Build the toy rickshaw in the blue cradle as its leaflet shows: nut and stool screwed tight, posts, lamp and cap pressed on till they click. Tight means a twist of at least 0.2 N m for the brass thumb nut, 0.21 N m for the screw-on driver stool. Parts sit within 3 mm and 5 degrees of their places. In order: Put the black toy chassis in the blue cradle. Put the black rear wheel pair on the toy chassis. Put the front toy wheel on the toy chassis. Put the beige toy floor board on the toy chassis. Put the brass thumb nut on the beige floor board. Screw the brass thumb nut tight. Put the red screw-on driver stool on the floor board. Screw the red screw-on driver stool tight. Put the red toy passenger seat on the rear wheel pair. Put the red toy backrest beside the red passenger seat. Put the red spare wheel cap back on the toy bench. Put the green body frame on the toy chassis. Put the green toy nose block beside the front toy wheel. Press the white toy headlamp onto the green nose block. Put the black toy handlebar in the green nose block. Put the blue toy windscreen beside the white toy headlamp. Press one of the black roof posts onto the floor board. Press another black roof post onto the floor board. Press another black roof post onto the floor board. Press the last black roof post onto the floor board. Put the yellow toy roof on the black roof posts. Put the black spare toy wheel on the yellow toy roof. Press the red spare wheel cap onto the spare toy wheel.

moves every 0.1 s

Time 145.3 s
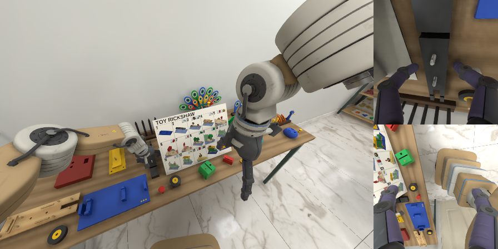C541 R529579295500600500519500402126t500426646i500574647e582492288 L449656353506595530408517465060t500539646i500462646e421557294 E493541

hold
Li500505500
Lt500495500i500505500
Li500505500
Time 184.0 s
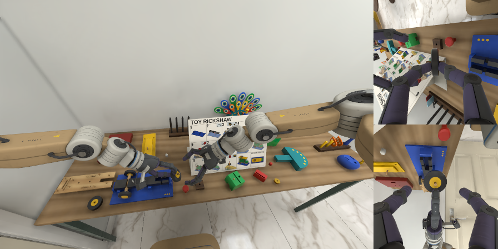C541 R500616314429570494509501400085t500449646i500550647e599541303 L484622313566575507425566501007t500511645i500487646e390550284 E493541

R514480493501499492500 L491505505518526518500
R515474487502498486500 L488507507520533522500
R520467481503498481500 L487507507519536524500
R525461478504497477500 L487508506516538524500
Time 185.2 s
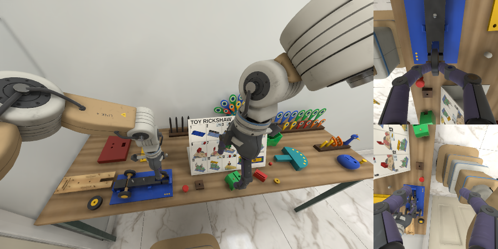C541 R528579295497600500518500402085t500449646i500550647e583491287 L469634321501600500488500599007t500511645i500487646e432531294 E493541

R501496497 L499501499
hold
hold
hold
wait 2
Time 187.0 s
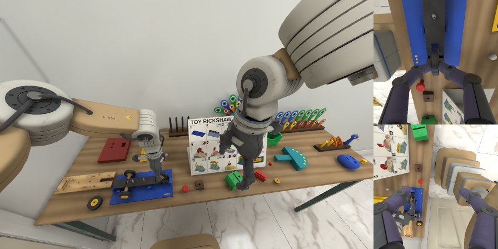C541 R529578294499600500519500402085t500449646i500550647e582490286 L469637321500600498489502599007t500511645i500487646e433534295 E493541

L499504498e499508501
L500504499e500508501
L500504499e500507502
L499504499
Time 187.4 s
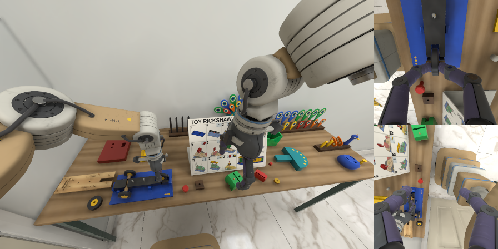C541 R529578294499600500519500402085t500449646i500550647e582490286 L469639321501600498489502599007t500511645i500487646e432537295 E493541

L499504498500500500500
L499504498
L500504499t500471482i500544467
L500504499
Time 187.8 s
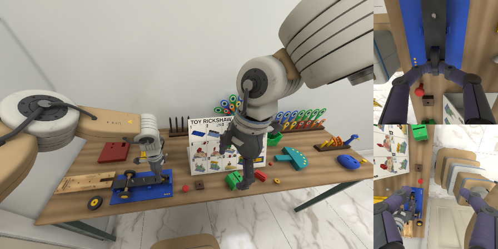C541 R529578294499600500519500402085t500449646i500550647e582490286 L469641321500600498489502599007t500511645i500487646e433538295 E493541

L500504499
L499504499
L499504499
L500504498
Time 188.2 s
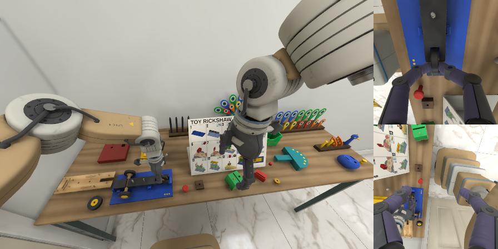C541 R529578294499600500519500402085t500449646i500550647e582490286 L469644321500600498489502599007t500511645i500487646e433540295 E493541

L500504498
L499504499e500508500
L499503499e498510500
L499503499e499509500
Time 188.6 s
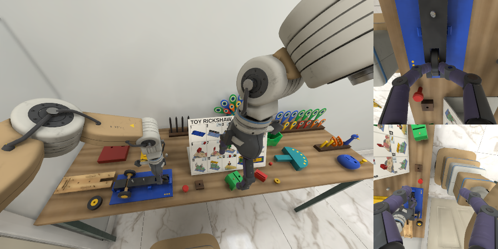C541 R529578294499600500519500402085t500449646i500550647e582490286 L469645320501600498489502599007t500511645i500487646e433543295 E493541

L500502499e501505499
L500501499e502504500
hold
hold
L499499499
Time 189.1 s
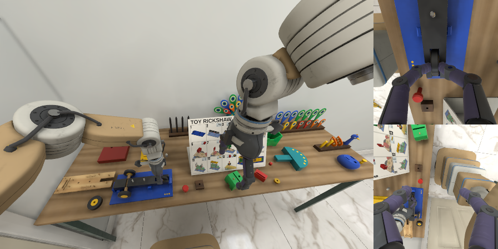C541 R529578294499600500519500402085t500449646i500550647e582490286 L469646321501600498489502599007t500511645i500487645e433544295 E493541

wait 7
Lt500472483i500543469
Lt500486493i500523488
Lt500501500i500500501
Lt500502500i500498500
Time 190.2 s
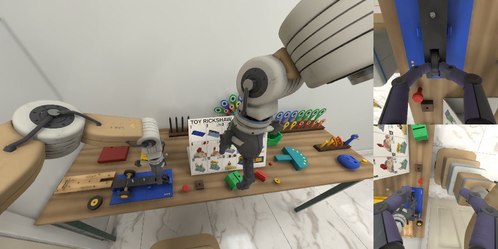C541 R529578294499600500519500402085t500449646i500550647e582490286 L469646321501600498489502599010t500512645i500486646e433544295 E493541

Lt500504500i500496500
Lt500512500i500490499
Lt500514501i500488500
Lt500515501i500491501
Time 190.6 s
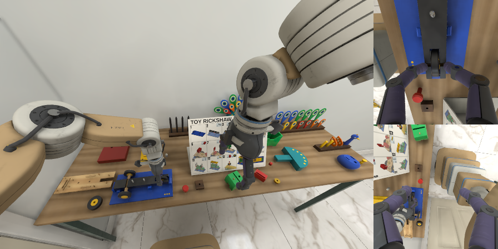C541 R529578294499600500519500402085t500449646i500550647e582490286 L469646321501600498489502599032t500524645i500476646e433544295 E493541

Lt500506501i500497501
Lt500500501
L499499498t500497500
L499496498
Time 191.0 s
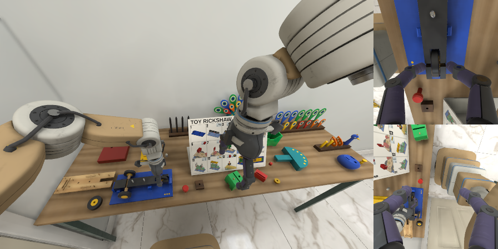C541 R529578294499600500519500402085t500449646i500550647e582490286 L469646320501600498489502599035t500526646i500475647e432544295 E493541

L499492498
L493485499
L484480499t500501500i500499500
L468479498
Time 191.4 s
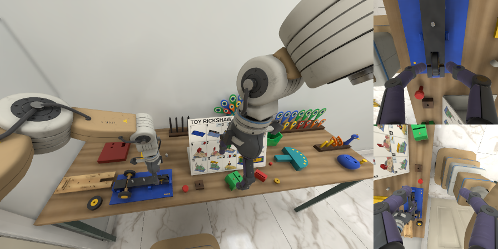C541 R529578294499600500519500402085t500449646i500550647e582490286 L464640321500600498489502599035t500526646i500475647e429540295 E493541

L454482498
L444487498t500506500i500494500
L438492498t500502500i500498500
L437496498t500512500i500488500
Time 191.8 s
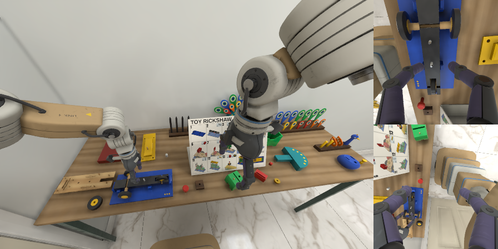C541 R529578294499600500519500402085t500449646i500550647e582490286 L442636321501600498489502599042t500530646i500471647e410534293 E493541

L436498498500500501500t500506500i500494500
L436498498t500511500i500488500e458502482
L436499497501500501500t500506500i500493500e458508479
L435499498t500511500i500488500
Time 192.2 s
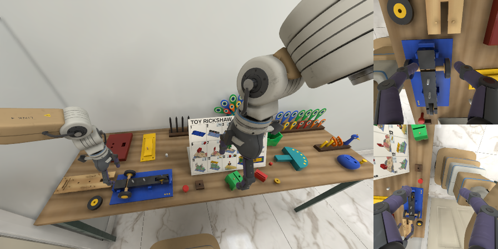C541 R529578294499600500519500402085t500449646i500550647e582490286 L416636321500600499489501599065t500541646i500460647e392534285 E493541

L437499498t500509500i500493500e470507480
L438501499t500510500i500489500e474508482
L439506498501500501500t500509500i500493500e478514483
L443513498t500509500i500489500e485517488
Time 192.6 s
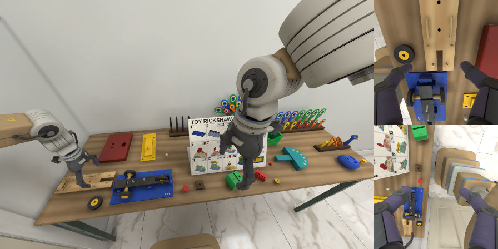C541 R529577294500600500519500402085t500449646i500550647e582490286 L390638321501600499489501599088t500554646i500449647e380538277 E493541

L447519498e492521494
L457519498e498520498
L471514498e500518500
L484508499e502512501
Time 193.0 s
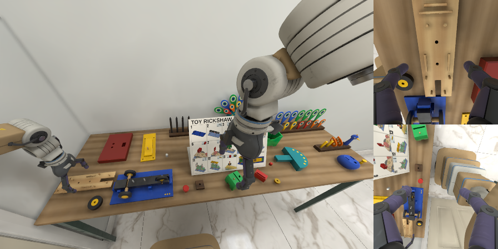C541 R529578294500600500519500402085t500449646i500550647e583490286 L374645321501600499489501599099t500558646i500443647e377545274 E493541

L495502499e502505502
Le502501503
hold
hold
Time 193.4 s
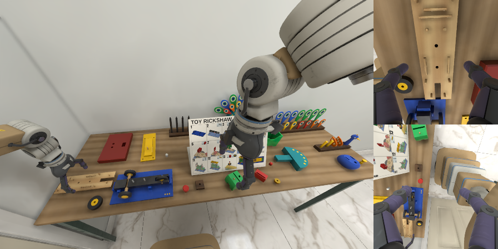C541 R529578294500600500519500402085t500449646i500550647e583490286 L373646321500600500489500599099t500558646i500443647e377546274 E493541

L502502500
L503506500
L503511500
L504515501
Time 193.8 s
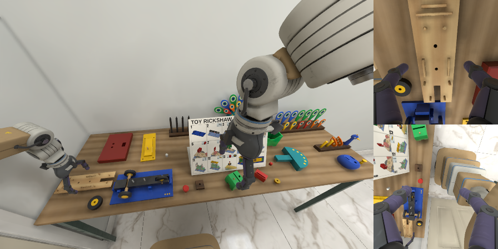C541 R529578294500600500519500402085t500449646i500550647e582490286 L374650321500600500489500599099t500558646i500443647e378548275 E493541

L503516500
L502513500501499501500
L501510499
L501506499
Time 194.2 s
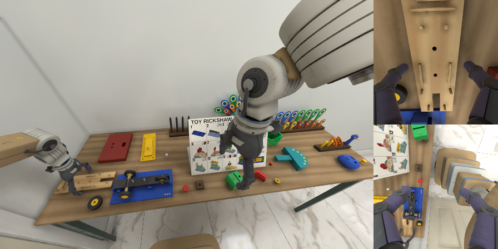C541 R529578294500600500519500402085t500449646i500550647e583490286 L374655322500600500488500599099t500558646i500443647e381553276 E493541

L501503499
L501500499
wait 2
Lt500499500
Lt500494500i500504500
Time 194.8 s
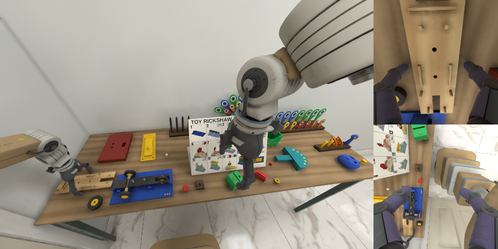C541 R529578294500600500519500402085t500449646i500550647e582490286 L374656322499600500488500599098t500558646i500443647e381554277 E493541

hold
Lt500496500
Li500504500
Lt500499500i500504500
Lt500503500
Li500504500
Li500504500
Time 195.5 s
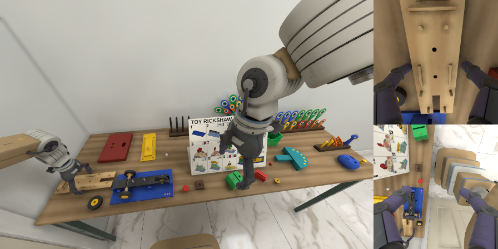C541 R529578294500600500519500402085t500449646i500550647e582490286 L374656322499600500488500599088t500555646i500451647e381554277 E493541

Li500504500
Lt500501500i500504500
Li500504500
Li500504500
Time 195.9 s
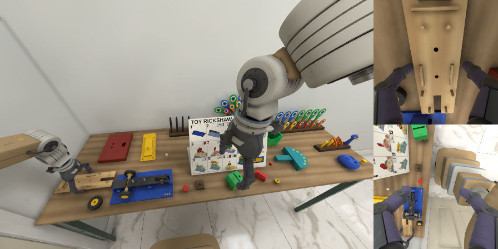C541 R529578294500600500519500402085t500449646i500550647e582490286 L374656322499600500488500599085t500556646i500454647e381554277 E493541

Li500504500
Li500505500
hold
Li500505500
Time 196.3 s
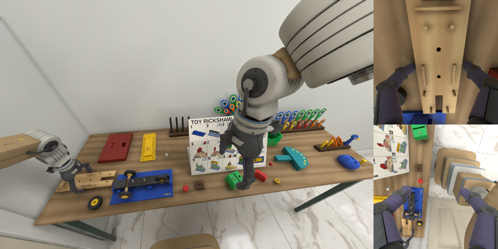C541 R529578294500600500519500402085t500449646i500550647e582490286 L374656322499600500488500599081t500556646i500458647e381554277 E493541

Li500505500
Li500505500
Li500505500
Lt500487500i500511498
Lt500472498i500530492
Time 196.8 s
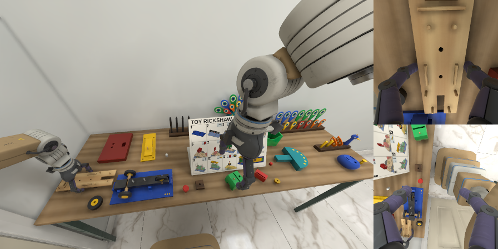C541 R529578294500600500519500402085t500449646i500550647e582490286 L374656322499600500488500599076t500556646i500462647e381554277 E493541

Lt500459493i500547480
Lt500458492i500552476
Lt500457492i500554475
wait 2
Li500553476
hold
L503497499
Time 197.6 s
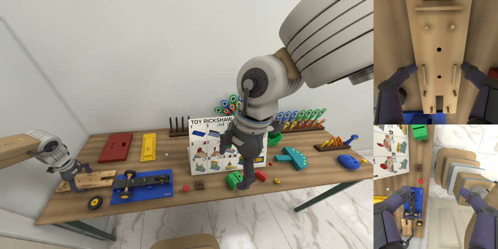C541 R529578294500600500519500402085t500449646i500550647e583490286 L374656322499600500488500599073t500551646i500462647e381554277 E493541

hold
hold
L502497498
L502493498
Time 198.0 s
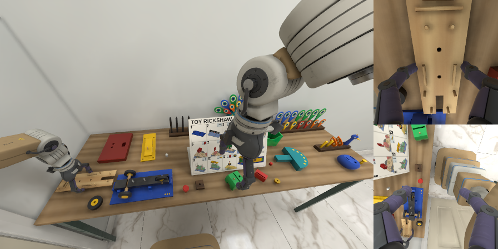C541 R529578294500600500519500402085t500449646i500550647e583490286 L375656322499600500488500599073t500551646i500462647e381554277 E493541

L502487499
L505478500
L511469501
L521461504
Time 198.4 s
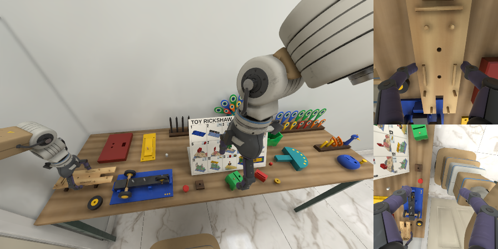C541 R529578294500600500519500402085t500449646i500550647e583490286 L377647322499600501488499599073t500551646i500462647e379548275 E493541

L530457508
L538457510
L543463512
L550473514499501499500
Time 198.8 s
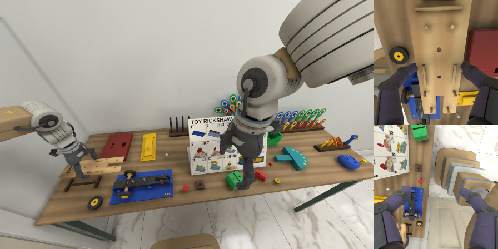C541 R529578294500600500519500402085t500449646i500550647e582490286 L393631327499600501488499599073t500551646i500462647e381539278 E493541

L554484515
L557492516e537498525
L559497516e541501526
L560501516e546504524
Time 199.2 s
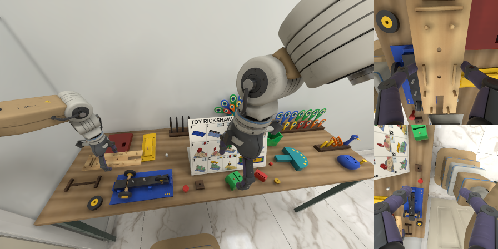C541 R529578294500600500519500402085t500449646i500550647e582490286 L416629334500600500489500599073t500551646i500462647e394538287 E493541

L558506516e550508522
L555511515
L550515513500501499500
L537513510
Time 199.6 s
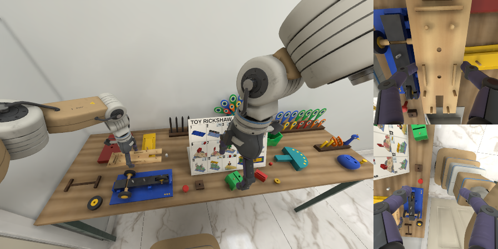C541 R529578294500600500519500402085t500449646i500550647e582490286 L437634339500600499490501599073t500551646i500462647e414542294 E493541

L524509506
L513504502
hold
hold
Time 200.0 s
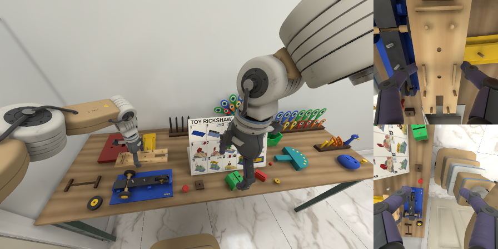C541 R529578294500600500519500402085t500449646i500550647e582490286 L442636341501600499490501599073t500551646i500462647e422545295 E493541

hold
hold
hold
L498499498
hold
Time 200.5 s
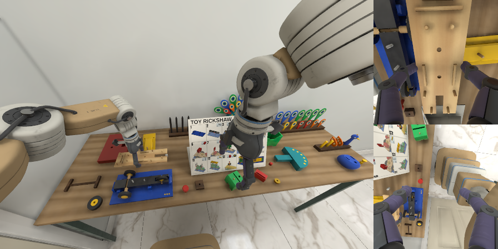C541 R529578294500600500519500402085t500449646i500550647e582490286 L442636341501600500490500599073t500551646i500462647e422545295 E493541

hold
hold
L500498493
L501499487500499501500
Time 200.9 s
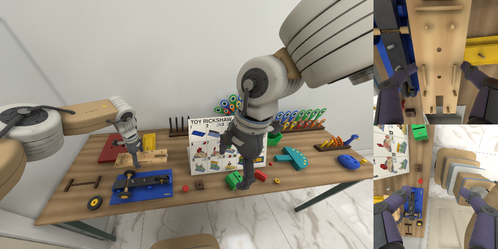C541 R529578294499600500519500402085t500449646i500550647e582490286 L442636340500600500490500599073t500551646i500462647e421545295 E493541

L502499479
L504500472
L504500468500499500500
L505500466
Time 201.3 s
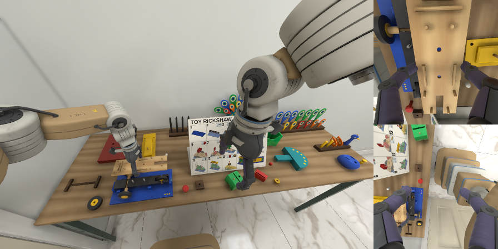C541 R529578294499600500519500402085t500449646i500550647e582490286 L443637329499600500488500599073t500551646i500462647e412544293 E493541

L505500466500499500500e484497496
L505501468e489495497
L503503473e493499499
L503506480499500500500
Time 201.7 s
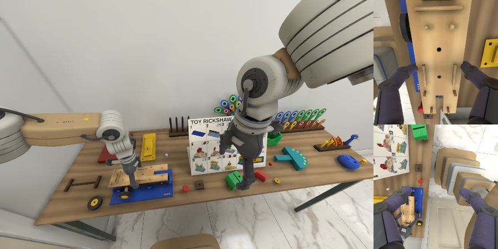C541 R529577294500600500519500402085t500449646i500550647e582489286 L444638318499600501488499599073t500551646i500462647e406543292 E493541

L501506488
L500504495
L500502499
hold
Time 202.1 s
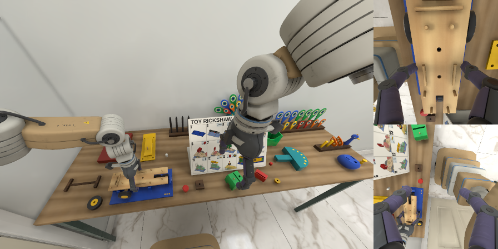C541 R529577294500600500519500402085t500449646i500550647e582490286 L445640316499600500488500599073t500551646i500462647e405545291 E493541

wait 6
L501499499
L501500500
L501502500
L500503499
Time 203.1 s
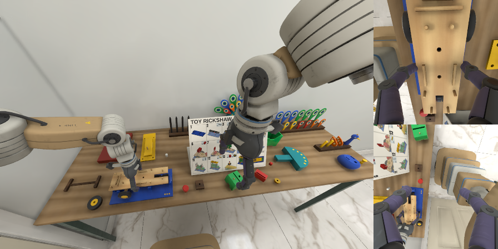C541 R529577294500600500519500402085t500449646i500550647e582490286 L445641316499600500488500599073t500551646i500462647e406545292 E493541

L500504499
L500504499
L501504499
L500504499
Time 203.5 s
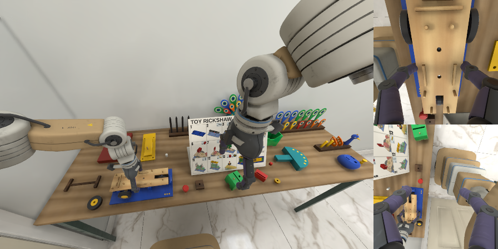C541 R529577294500600500519500402085t500449646i500550647e582490286 L445643316499600500488500599073t500551646i500462647e406547292 E493541

L500504499
L500504498
L501504498
L501504499
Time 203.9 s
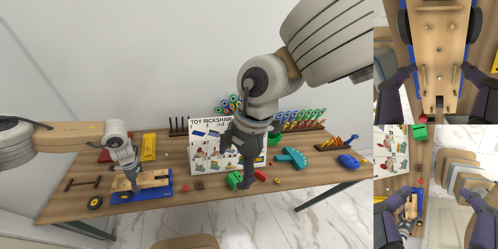C541 R529577294500600500519500402085t500449646i500550647e582490286 L445645316499600500488500599073t500551646i500462647e406548292 E493541

L500503499
L500503499
L500502499
L500501499
